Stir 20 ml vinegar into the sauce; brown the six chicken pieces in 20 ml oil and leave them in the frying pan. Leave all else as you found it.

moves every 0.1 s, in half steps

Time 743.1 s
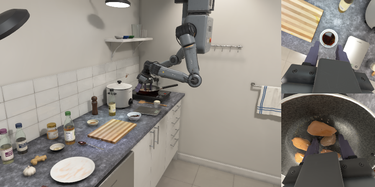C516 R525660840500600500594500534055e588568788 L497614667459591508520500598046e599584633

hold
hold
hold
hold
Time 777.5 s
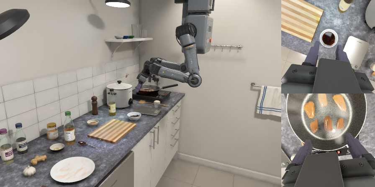C516 R533631825490599504542500591094e610584769 L497614667459591508520500598046e599584634

hold
hold
hold
hold
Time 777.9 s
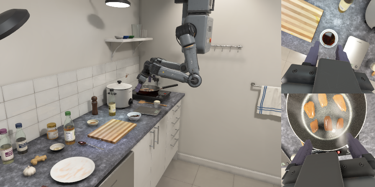C516 R533631825490599504542500591094e610584769 L497614667459591508520500598046e599584634

hold
hold
hold
hold
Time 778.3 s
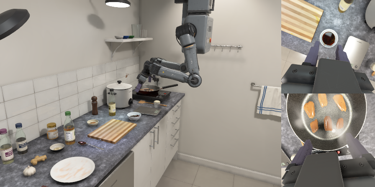C516 R533631825490599504542500591094e610584769 L497614667459591508520500598046e599584634

hold
hold
hold
hold
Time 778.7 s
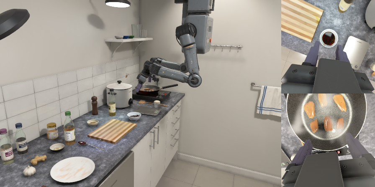C516 R533631825490599504542500591094e610584769 L497614667459591508520500598046e599584634

hold
hold
hold
hold
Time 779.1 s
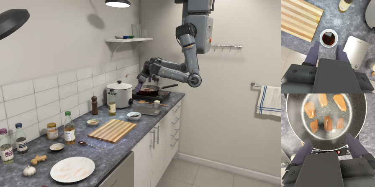C516 R533631825490599504542500591094e610584769 L497614667459591508520500598046e599584634

hold
hold
hold
hold
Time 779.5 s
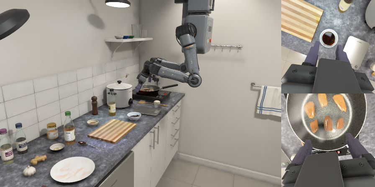C516 R533631825490599504542500591094e610584769 L497614667459591508520500598046e599584634

hold
hold
hold
hold
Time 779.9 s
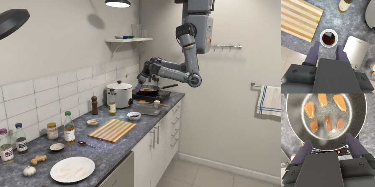C516 R533631825490599504542500591094e610584769 L497614667459591508520500598046e599584634

hold
hold
hold
hold
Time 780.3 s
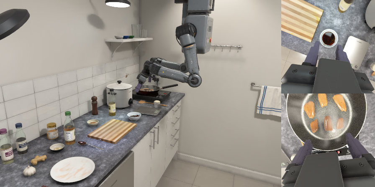C516 R533631825490599504542500591094e610584769 L497614667459591508520500598046e599584634

hold
hold
hold
hold
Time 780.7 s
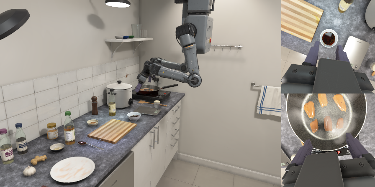C516 R533631825490599504542500591094e610584769 L497614667459591508520500598046e599584634

hold
hold
hold
hold
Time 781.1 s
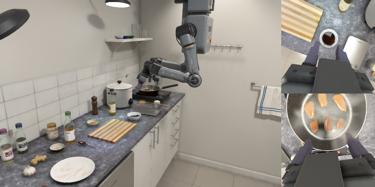C516 R533631825490599504542500591094e610584769 L497614667459591508520500598046e599584634

hold
hold
hold
hold
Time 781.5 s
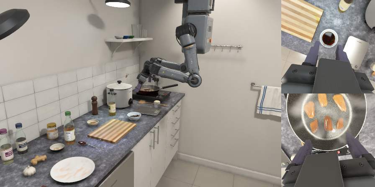C516 R533631825490599504542500591094e610584769 L497614667459591508520500598046e599584634

hold
hold
hold
hold
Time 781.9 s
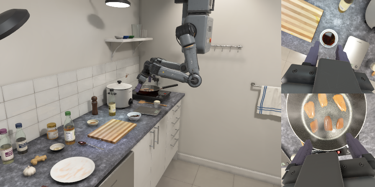C516 R533631825490599504542500591094e610584769 L497614667459591508520500598046e599584634

hold
hold
hold
hold
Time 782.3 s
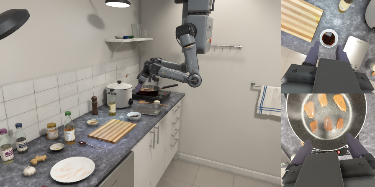C516 R533631825490599504542500591094e610584769 L497614667459591508520500598046e599584634

hold
hold
hold
hold
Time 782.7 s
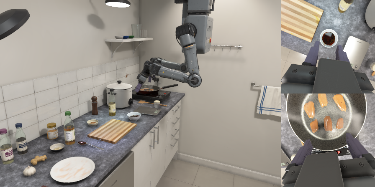C516 R533631825490599504542500591094e610584769 L497614667459591508520500598046e599584634

hold
hold
hold
hold
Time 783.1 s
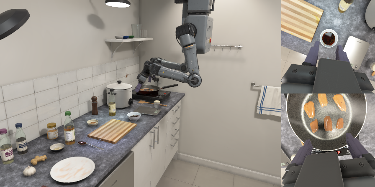C516 R533631825490599504542500591094e610584769 L497614667459591508520500598046e599584634

hold
hold
hold
hold
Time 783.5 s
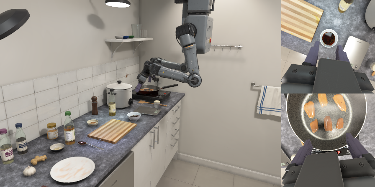C516 R533631825490599504542500591094e610584769 L497614667459591508520500598046e599584634

hold
hold
hold
hold
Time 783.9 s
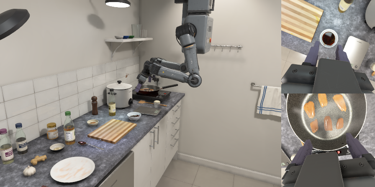C516 R533631825490599504542500591094e610584769 L497614667459591508520500598046e599584634

hold
hold
hold
hold
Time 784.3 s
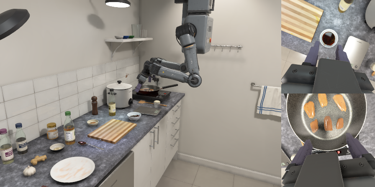C516 R533631825490599504542500591094e610584769 L497614667459591508520500598046e599584634

hold
hold
hold
hold
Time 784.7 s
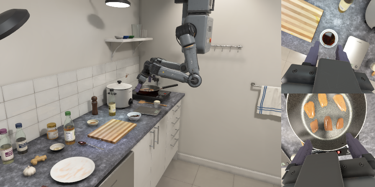C516 R533631825490599504542500591094e610584769 L497614667459591508520500598046e599584634

hold
hold
hold
hold
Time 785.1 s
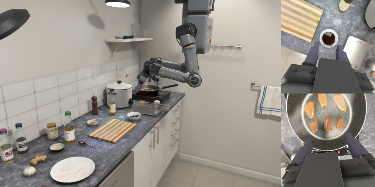C516 R533631825490599504542500591094e610584769 L497614667459591508520500598046e599584634

hold
hold
hold
hold
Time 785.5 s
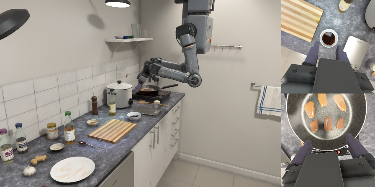C516 R533631825490599504542500591094e610584769 L497614667459591508520500598046e599584634

hold
hold
hold
hold
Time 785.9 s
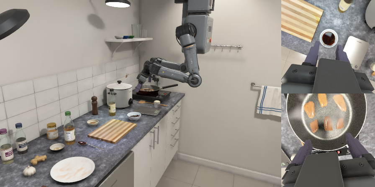C516 R533631825490599504542500591094e610584769 L497614667459591508520500598046e599584634

hold
hold
hold
hold
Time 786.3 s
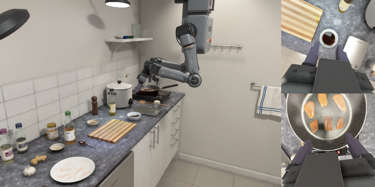C516 R533631825490599504542500591094e610584769 L497614667459591508520500598046e599584634

hold
hold
hold
hold
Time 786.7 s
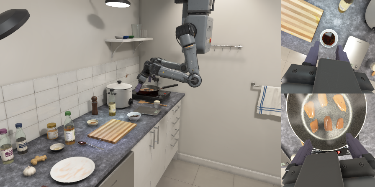C516 R533631825490599504542500591094e610584769 L497614667459591508520500598046e599584634

hold
hold
hold
hold
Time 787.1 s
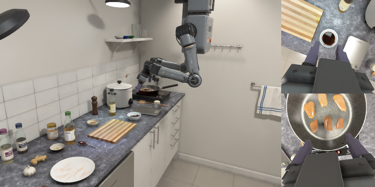C516 R533631825490599504542500591094e610584769 L497614667459591508520500598046e599584634

hold
hold
hold
hold
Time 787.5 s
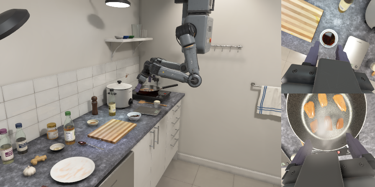C516 R533631825490599504542500591094e610584769 L497614667459591508520500598046e599584634

hold
hold
hold
hold
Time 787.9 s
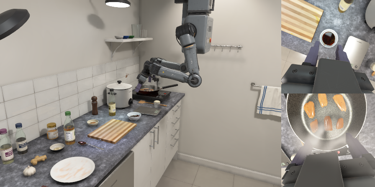C516 R533631825490599504542500591094e610584769 L497614667459591508520500598046e599584634

hold
hold
hold
hold
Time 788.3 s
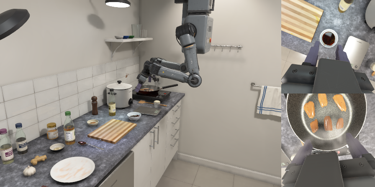C516 R533631825490599504542500591094e610584769 L497614667459591508520500598046e599584634

hold
hold
hold
hold
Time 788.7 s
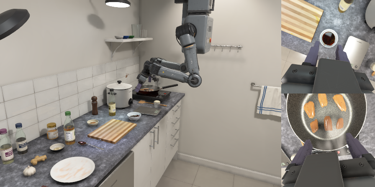C516 R533631825490599504542500591094e610584769 L497614667459591508520500598046e599584634

hold
hold
hold
hold
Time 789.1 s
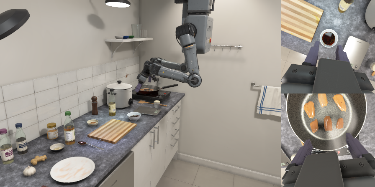C516 R533631825490599504542500591094e610584769 L497614667459591508520500598046e599584634

hold
hold
hold
hold
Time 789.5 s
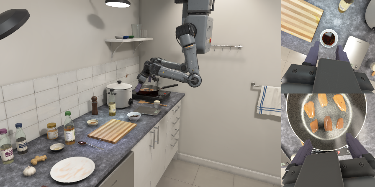C516 R533631825490599504542500591094e610584769 L497614667459591508520500598046e599584634

hold
hold
hold
hold
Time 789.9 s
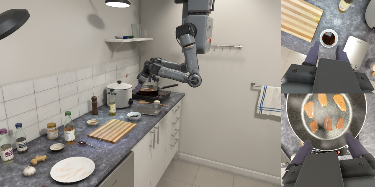C516 R533631825490599504542500591094e610584769 L497614667459591508520500598046e599584634

hold
hold
hold
hold
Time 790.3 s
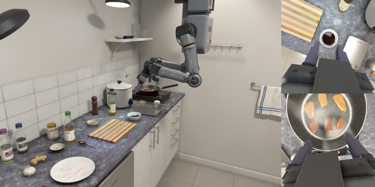C516 R533631825490599504542500591094e610584769 L497614667459591508520500598046e599584634

hold
hold
hold
hold
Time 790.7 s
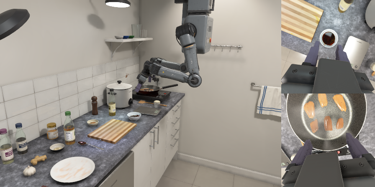C516 R533631825490599504542500591094e610584769 L497614667459591508520500598046e599584634

hold
hold
hold
hold
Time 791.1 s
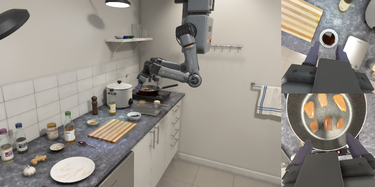C516 R533631825490599504542500591094e610584769 L497614667459591508520500598046e599584634

hold
hold
hold
hold
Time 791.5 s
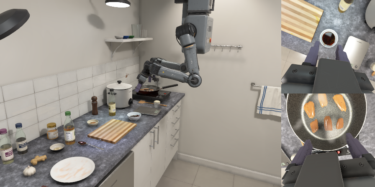C516 R533631825490599504542500591094e610584769 L497614667459591508520500598046e599584634

hold
hold
hold
hold
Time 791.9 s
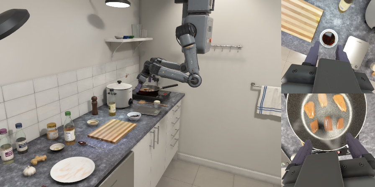C516 R533631825490599504542500591094e610584769 L497614667459591508520500598046e599584634

hold
hold
hold
hold
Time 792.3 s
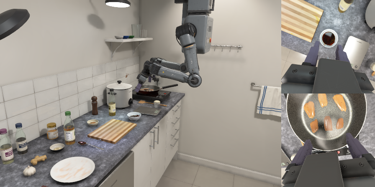C516 R533631825490599504542500591094e610584769 L497614667459591508520500598046e599584634

hold
hold
hold
hold
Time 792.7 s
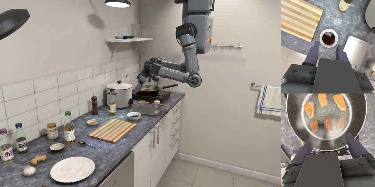C516 R533631825490599504542500591094e610584769 L497614667459591508520500598046e599584634

hold
hold
hold
hold
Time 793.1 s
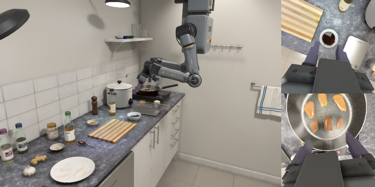C516 R533631825490599504542500591094e610584769 L497614667459591508520500598046e599584634

hold
hold
hold
hold
